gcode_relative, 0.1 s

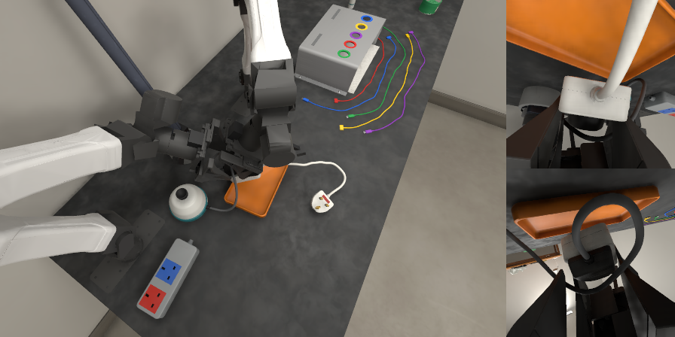R 180 -17 895, 79 43 -43, -44 89 7, 66. L 212 6 885, -46 -34 -82, 48 -87 9, 60. Camera 394 -227 1413, -27 40 -88, 86 52 -3

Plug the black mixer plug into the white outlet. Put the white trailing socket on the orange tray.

T1 G91 G1 X-1.6 Y-3.0 Z9.0 A0.8 B-0.3 C0.9 S65.5
T2 G91 G1 X-1.6 Y1.2 Z0.2 A0.2 B0.5 C-0.1 S57.9
